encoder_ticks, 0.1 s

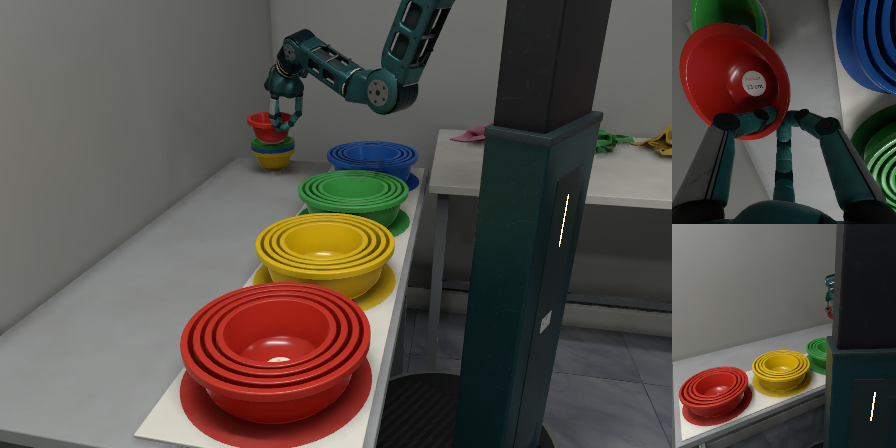R joints -1 16 97 -17 -61 -160, 582 -29 165, 24 -7 -97, -92 29 -25, 6, tips 0 -19 153, 6 4 152, -6 4 151. Torso joints 751. Base. Camera -461 904 495, 62 -67 -40, -74 -67 -1
2033,2229,3151,1852,1354,224,6,0,-19,153,6,4,152,-6,4,151,751,0,0,2048

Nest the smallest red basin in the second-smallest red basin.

1972,2160,3254,1825,1300,251,0,0,-4,146,-6,-7,143,4,-5,144,751,0,0,2048
